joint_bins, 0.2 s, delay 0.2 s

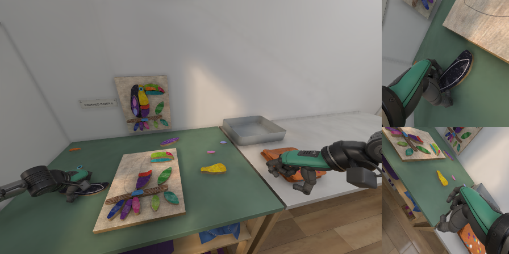R joints 59 92 -47 126 96 -55 -6, 435 -270 949, 0 0 -100, 77 64 0, 23, tips 17 21 107, 16 73 107, 6 43 74, -10 41 66, -21 39 59. L joints 51 88 -64 108 43 -46 42, 488 477 798, -3 26 -96, -100 -8 0, 29, tips 15 -16 108, 16 -78 108, 6 -44 69, -10 -40 61, -21 -39 55. Torso joints 212. Base. Camera 167 3 1287, 87 4 -48, 4 -100 -1

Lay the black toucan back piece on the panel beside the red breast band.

128 127 128 128 128 128 128 61 128 128 128 128 128 128 128 128 128 128 128 128 128 128 128 134 124 135 126 147 128 96 38 128 128 128 128 128 128 128 128 127 128 128 128 128 128 128 128 128 128 128
